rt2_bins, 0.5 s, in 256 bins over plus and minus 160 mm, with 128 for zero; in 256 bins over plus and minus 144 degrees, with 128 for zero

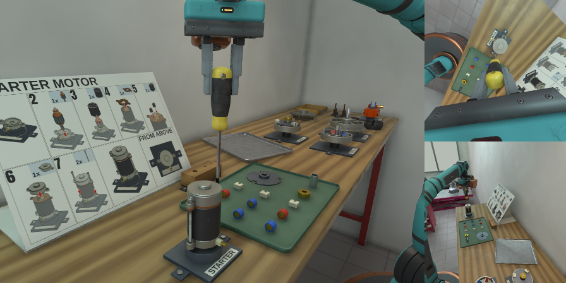R 541 387 287, 0 0 -100, 87 50 0, 30. Camera 387 825 339, 34 -90 -29, -93 -36 3

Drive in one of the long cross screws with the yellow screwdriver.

0 126 128 129 128 128 81 202
